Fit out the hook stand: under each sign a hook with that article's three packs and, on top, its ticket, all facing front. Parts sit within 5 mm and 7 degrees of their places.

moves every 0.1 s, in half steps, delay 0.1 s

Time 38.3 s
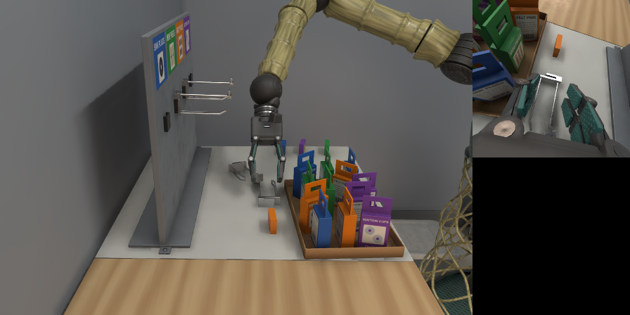C523 R521615498499577436400500503053e566515632

hold
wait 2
R501498496
hold
R501500499
hold
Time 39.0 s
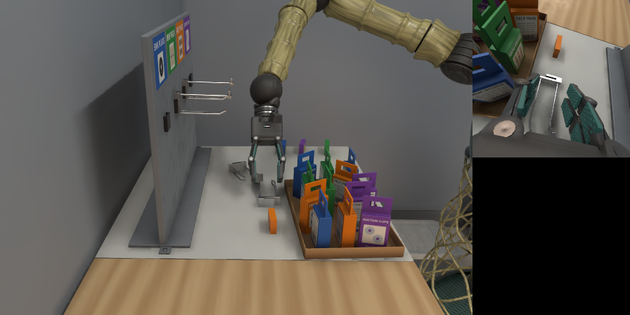C523 R521615498499577436400500503053e566515632

hold
R504508493499498501500
R507518487497496500500
R505526486
R502530489
R502528489499500501500
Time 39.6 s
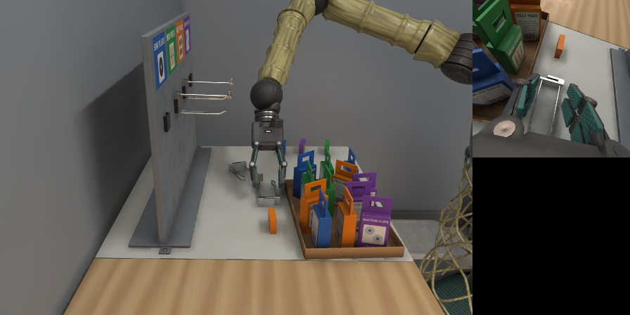C523 R522618496500576435400500501053e564518630

R502524491
R501512496
hold
R500500500
R500500500500500500481
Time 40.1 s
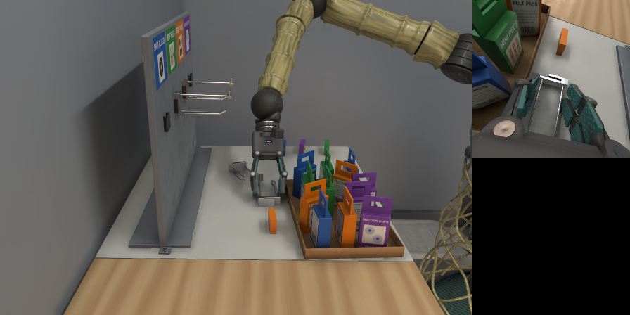C523 R522623494499576435400500501053e562520628

hold
hold
R500502497
hold
hold
R500480497503500500500
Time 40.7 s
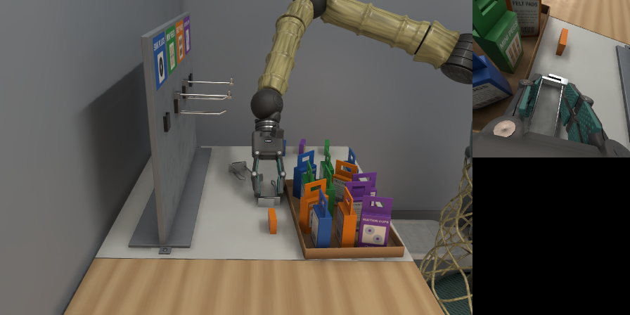C523 R522623494499576435400500501045e562520628

R498460496507502501500
R494448489523508502500e516422450
R488446484538516503500e522400409
R481448477551522504500e525396379
R476450475558528505500e521418365
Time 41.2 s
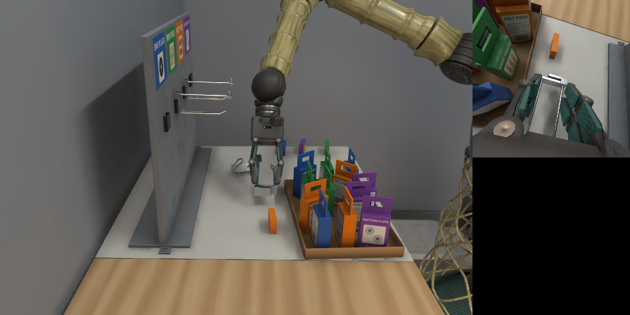C523 R519611491493590456401498511045e566501612

R472448471563532506500e515446359
R467440465567538510500e509474351
R464434462566540514500e513488341
R464432459559540519500e530482335
R469432460550538522500e544482334
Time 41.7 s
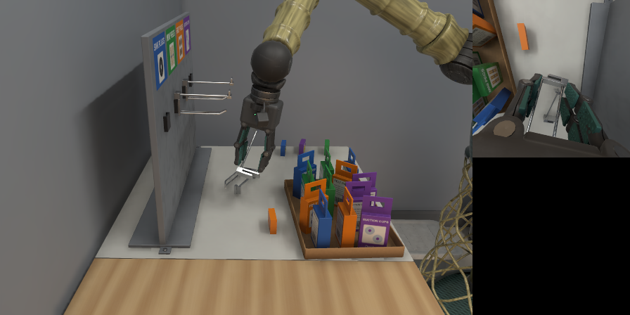C523 R510595483481597517411476538045e570492572

R469428457545538531500e556486336
R467428456541536544500e561496339
R463426455540532554500e567506344
R461422453539528563500e573518347
R464424453537522572500e573530358
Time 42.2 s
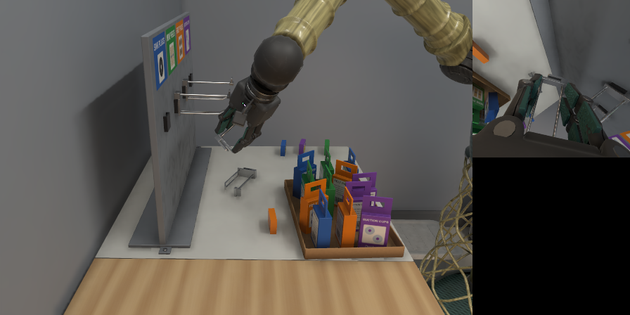C523 R499575472459569559445429545045e586492530

R470432459536514574500e567540377
R472442466533508568500
R475454474528504555500
R478468480523502540500
R478486488515500525500
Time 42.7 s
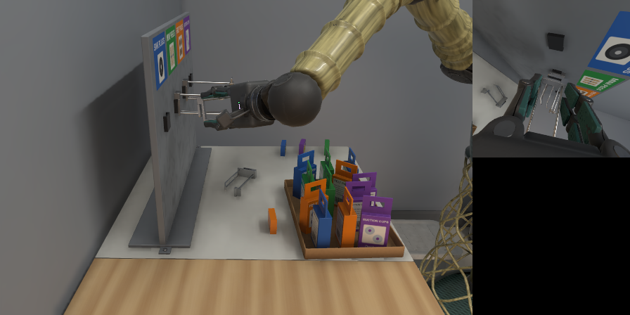C523 R491561464440522577496403524045e598505505

R477500495508500512500
hold
hold
hold
hold
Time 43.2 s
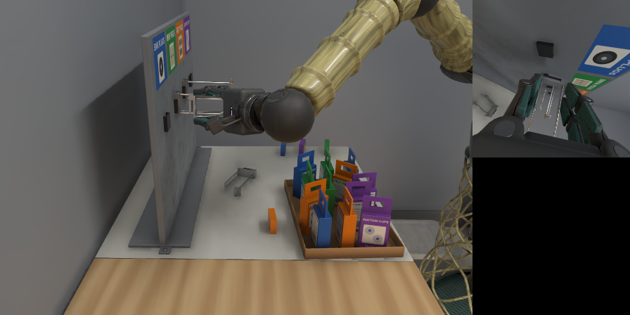C523 R489561463439516577501402521045e598509502

hold
hold
R500498500
hold
hold
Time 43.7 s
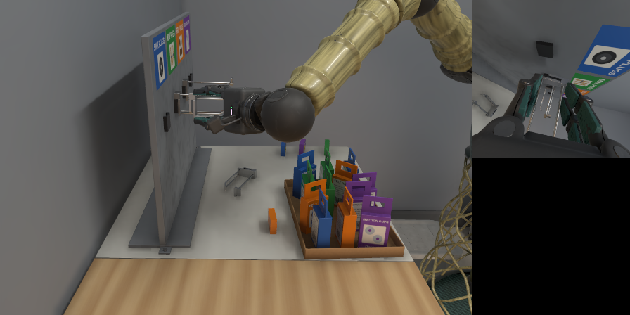C523 R488561463439516577501402521045e598509502

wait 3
R486494495499498499500
R468490487
R458490480499498499500
R455494478
R462494482
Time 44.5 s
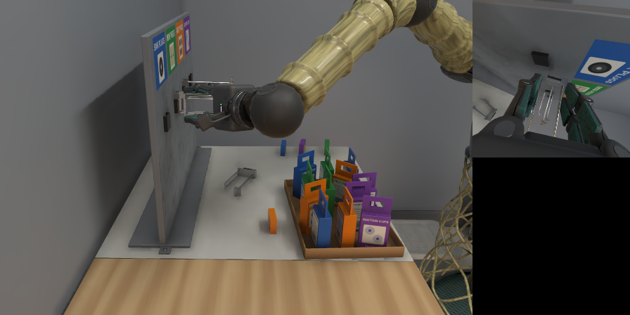C523 R481559460438518577499402522045e594519501

R471498490
R484504496
R494510500
R497512503503498500500
R497510506507500498500
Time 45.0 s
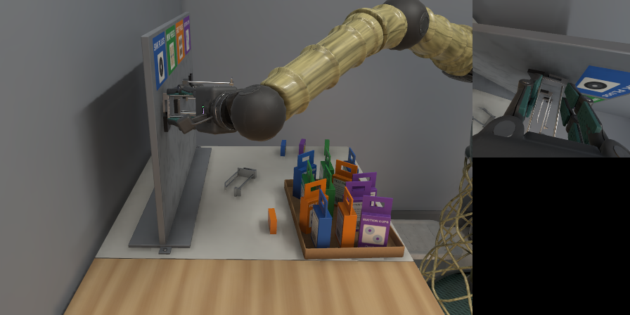C523 R476560458438517576500402522045e592526499

R499512504515500498500e494518497
R497516500521500498500
R499512499514500499500
R499504501506500500500
hold
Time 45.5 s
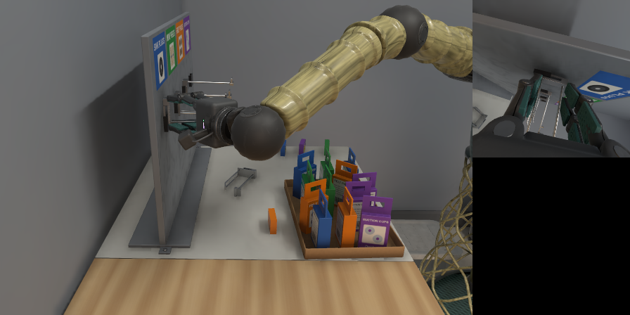C523 R476563458438508578500400510045e592531498

hold
R499510501508500500500
R500518500514500499500
R500524500511500500500
R501518501508500500500
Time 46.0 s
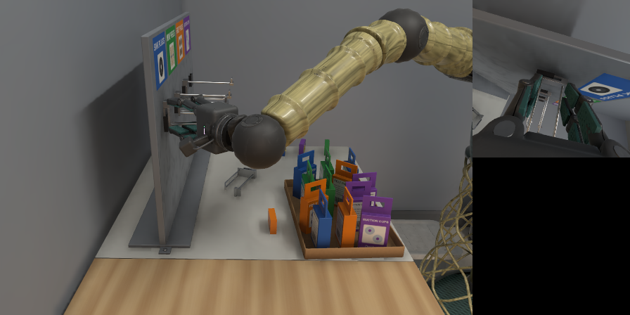C523 R476565458438503578499400503045e592534497

R501512501
R501508501
hold
hold
hold
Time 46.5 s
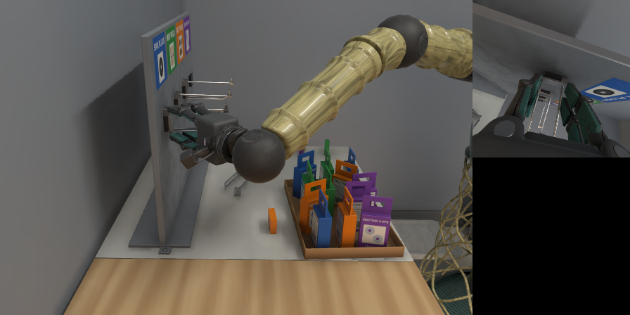C523 R476568458437501578499400500045e592535497

R500500500500502500517
hold
hold
hold
hold
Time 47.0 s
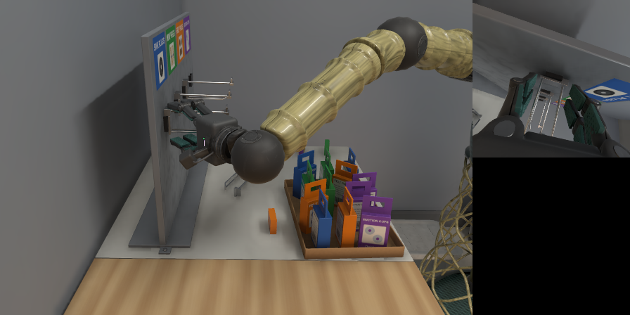C523 R476568458438501578499400500062e592536496

hold
R514500485
R531498466
R553498440
R566496428497498500500
R573496447491494495500e538450483
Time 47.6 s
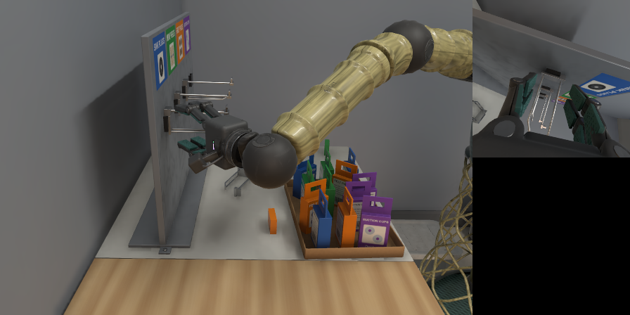C523 R484568448438501578499400501062e598539490

R571488481486492492500e533390506
R563484517481490491500e517360538
R555488537478490488500e494358568
R553488546477488487500e491364581
R556488551473486486500e501364591
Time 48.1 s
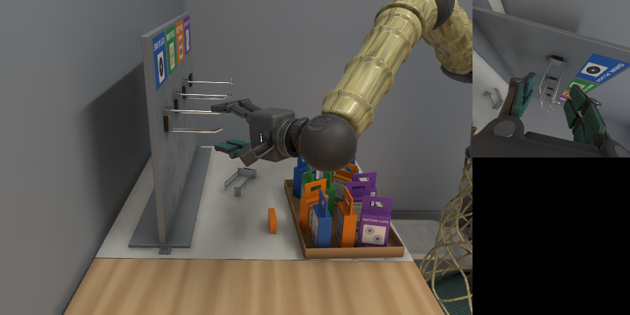C523 R502566448431518571491402515062e601504502

R563486564468484482500e503360609
R565488577464480477500e498362632
R563498591461478475500e490372662
R561506597458476472500e488390679
R553512593459476471500e510402664
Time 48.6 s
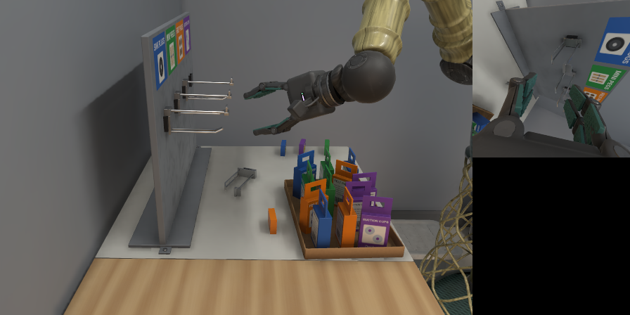C523 R517564465425545549472412538062e602475529

R545520590461476469500e529414643
R536526585462478470500e509442650
R525530580465480473500e474478661
R513536577468480473500e456504669
R507540575469480474500e452524668
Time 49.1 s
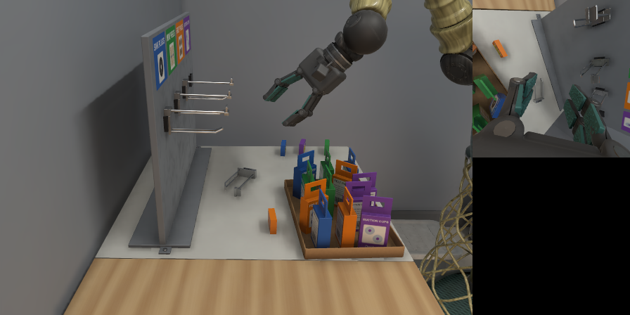C523 R529571490435576507440443556062e601457580

R506542571472480477500e450542663
R501542566474480476500e458548652
R493554572472478474500e479540633
R486564583469476472500e488542622
R478570577471478473500e476558614
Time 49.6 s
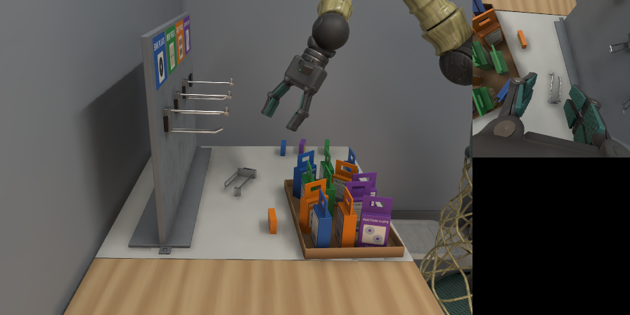C523 R529584510456586473419475553062e594468620

R464572562475482477500e459582601
R452576546481486480500e447602587
R440576524487490488500
R434572504494494495500
R439562493
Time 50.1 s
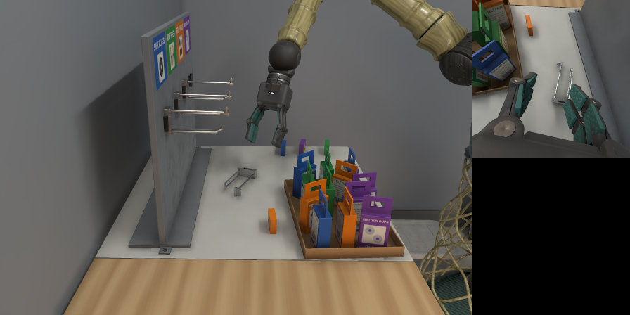C523 R517604523476584451410499543062e579494639

R449548488
R466530490
R479518494
R490506496
hold
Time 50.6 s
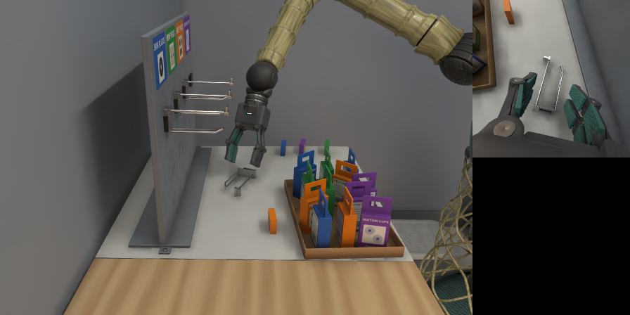C523 R506614522477584451410500543062e573502635

hold
hold
hold
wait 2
R501498499
R503498497
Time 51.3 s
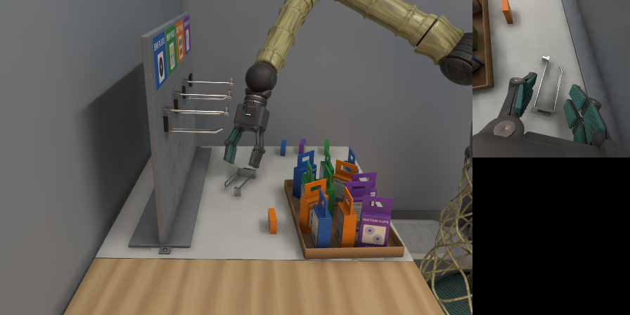C523 R506614521477584451410500543062e573501635

hold
hold
R500502500
R498510493
R497522486
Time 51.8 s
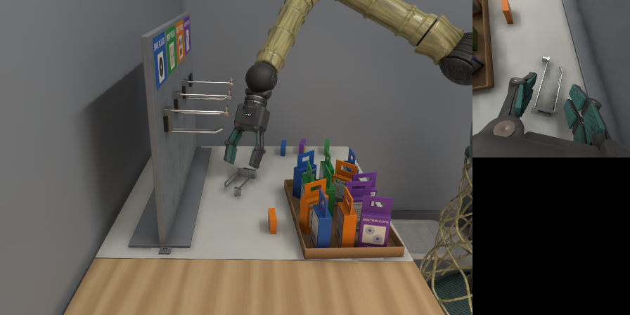C523 R506615520477584451410500543062e573501634

R494528483
R492530482
R495526482
R497522486
R497512492497500500500
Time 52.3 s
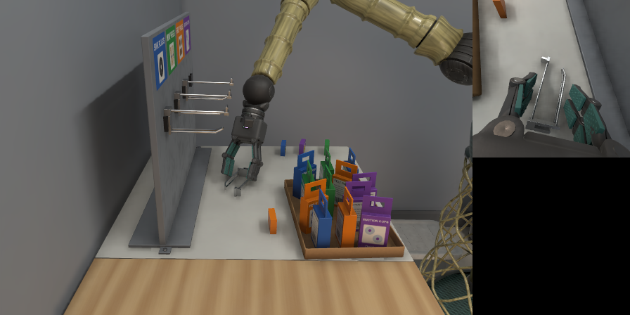C523 R504623516477584452410500543062e569504627

hold
R501498501500500500500
R503498500500500500472e499504504
Re497506506
hold
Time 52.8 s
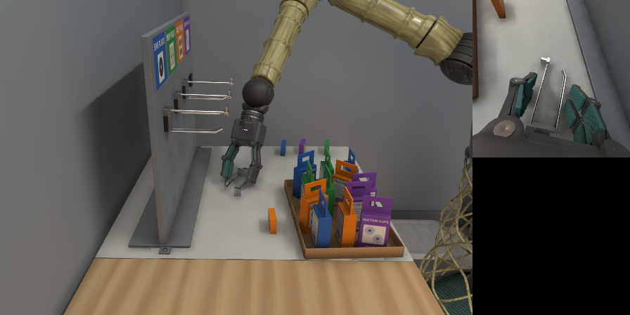C523 R504623516477584451410500543046e568506628

hold
hold
hold
R501484501500498500500
R506472508500494500500
R518474525500482500500
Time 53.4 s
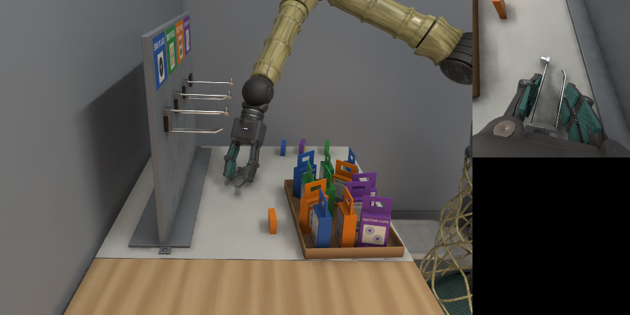C523 R504620517478584450409500541045e569506631

R533486544500470500500
R545496566500458500500e523568611
R556498578500448497500e530560604
R555498573500448497500e529562592
R549500564499452499500e526564578
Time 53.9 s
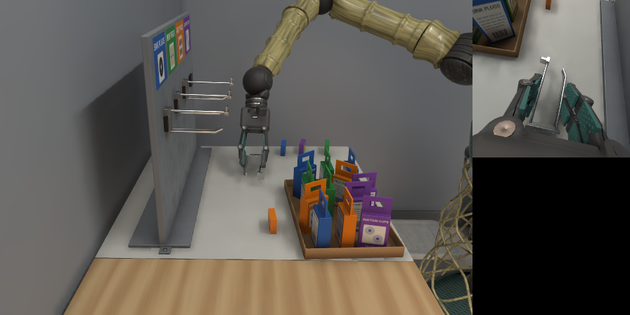C523 R516618534498584446400500503045e576522658

R534508545500466500500e518548552
R519514526501482499500
R509520511501492499500
R506520503500496500521
hold
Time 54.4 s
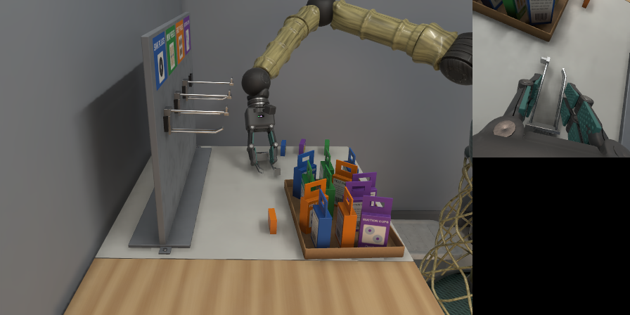C523 R521623541508584446401500485045e578530665

R501502499
R500500500
R500498500
R500484500503500500500
R501470501507500501500
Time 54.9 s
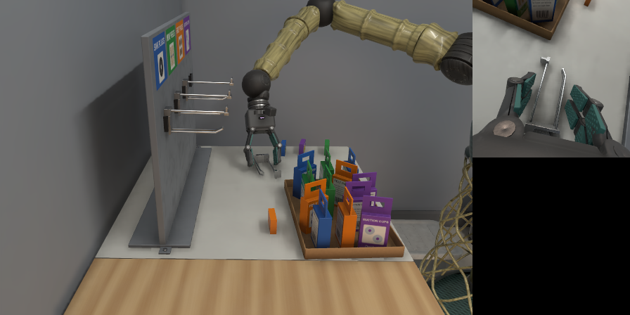C523 R521622541508584446401500485066e578529665

R502472507521500503500
R499486516538500505500e491420442
R497494524560500509500e481418417
R496494528576500512500e470436402
R495492523574500514500e465456397
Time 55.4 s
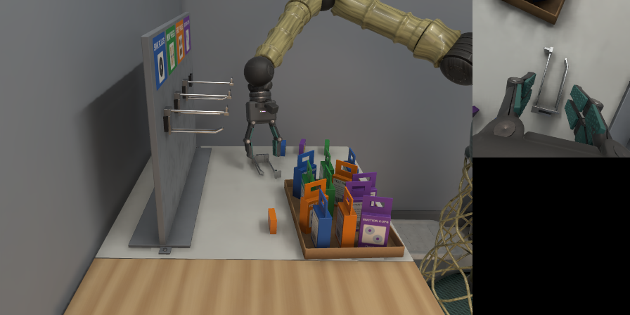C523 R521618546502599485401500485066e575512649

R496492513570500513500e462472394
R499494504567500510500e464466374
R501492493564500510500
R504488484561498510500e483448338
R506488484557498509500e489464346
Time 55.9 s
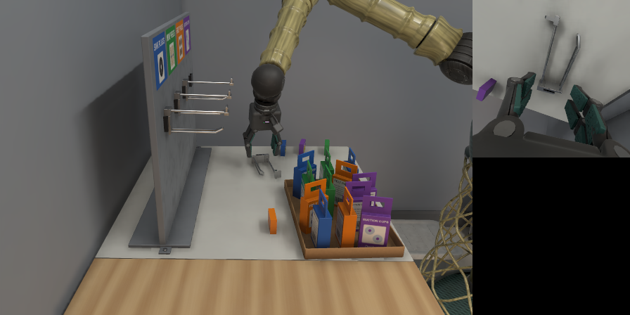C523 R520616547493589544401500485066e567501615

R504490487550500508500e493478360
R502494489540500507500e497490391
R502494491527500506500
R501496496514500502500
hold
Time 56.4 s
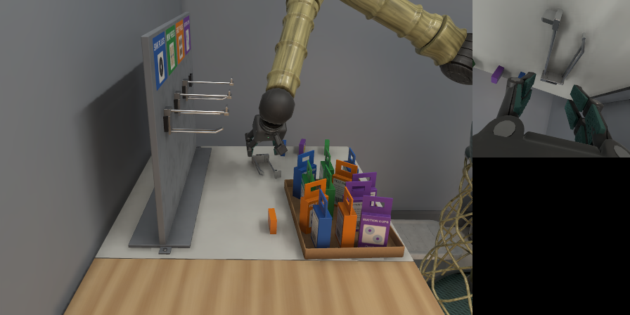C523 R521614545490571570401500485066e565498590

hold
hold
hold
R501512501500500500496
R502526504500498500500
R500532506
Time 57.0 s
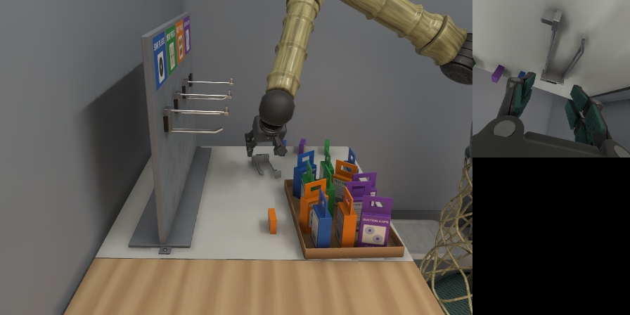C523 R521616545490571570401500485066e565500589

R500532506500498500500
R499530504e490518499
R500526503e492516500
R500514503e496508502
hold
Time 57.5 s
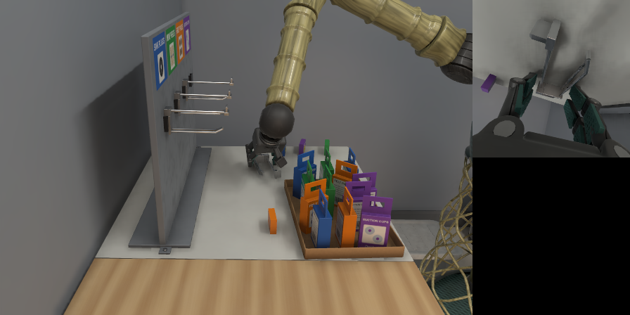C523 R520624546489571570401500484062e563503588

R503502500500498500472
hold
hold
hold
hold
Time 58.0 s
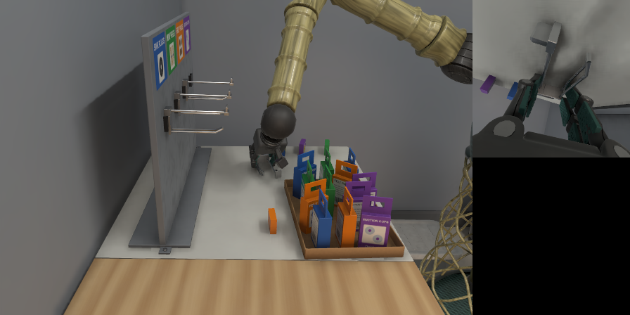C523 R521624546488571570401500483045e563503588

hold
R499484501
R499460501500502500500
R506436500496510499500e514472529
R515430498490520499500e514474540
R524452495482538499500e509486549
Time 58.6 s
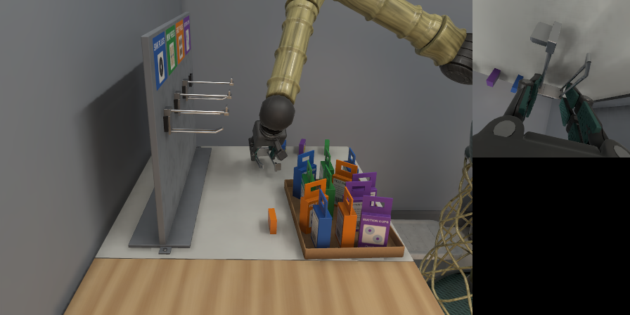C523 R522614546492573568401500488045e566497594

R534480493476556500500e501504558
R537498493469568504500e500512571
R538502491466576510500e503512585
R538500491467578513500e511508592
R534502490467578518500e518502596
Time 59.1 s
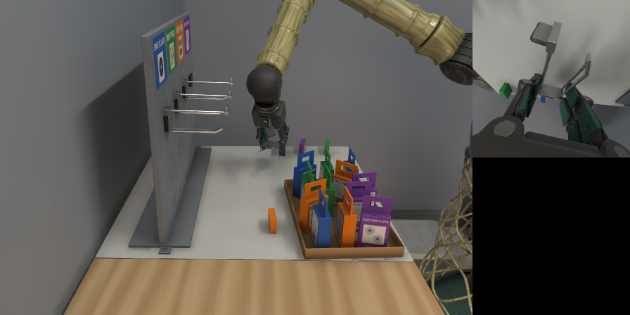C523 R531610544520588542411499545045e568499614

R526504489471576525500e525498591
R521502489474578528500e530490582
R515502489480578531500e534480564
R511500491484576532500e537466542
R505500491490574534500e539448511
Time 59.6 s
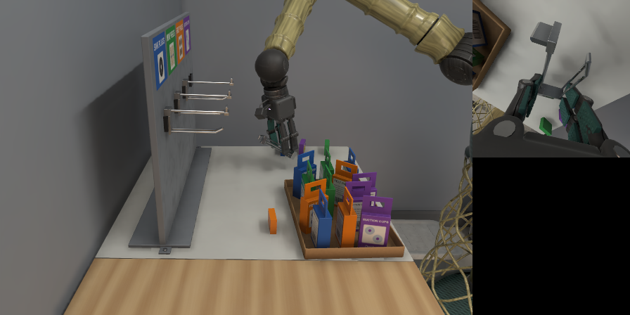C523 R536611541513599506465499594045e577494632

R501498493494574536500e539430476
R498498493500572535500
R494498495504570534500e541410399
R491498495510568534500e539418372
R488498495513566531500
